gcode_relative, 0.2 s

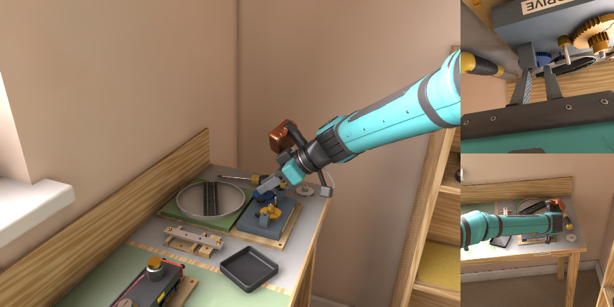R 545 -525 56, 74 -3 -67, 4 100 0, 22. Camera 338 214 494, 34 -84 -42, -93 -37 -1

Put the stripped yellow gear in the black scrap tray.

G91 G1 X-2.6 Y6.2 Z17.3
